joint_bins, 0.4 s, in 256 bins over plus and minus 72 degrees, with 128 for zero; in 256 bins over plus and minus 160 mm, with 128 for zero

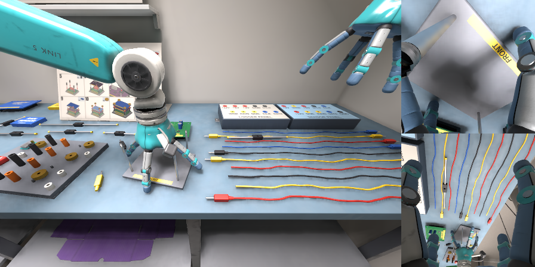R joints 80 72 -74 98 -73 80 75, 467 -302 206, -4 18 -98, -83 54 13, 126, tips 0 -73 123, 72 0 123, 0 72 123, -72 0 123. L joints 77 34 -92 99 -102 69 -110, 404 98 13, 0 1 -100, -98 22 0, 126, tips 0 72 123, 95 0 109, 0 -72 123, -95 0 109. Torso joints 506. Base. Head 0 34. Camera 165 0 268, 82 0 -57, 0 -100 0

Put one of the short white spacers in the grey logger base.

128 128 128 128 128 128 128 255 128 128 128 128 128 128 128 128 128 128 128 128 134 132 132 134 134 133 129 255 128 128 128 128 128 128 128 128 128 128 128 128 128 128 128 128 128 128
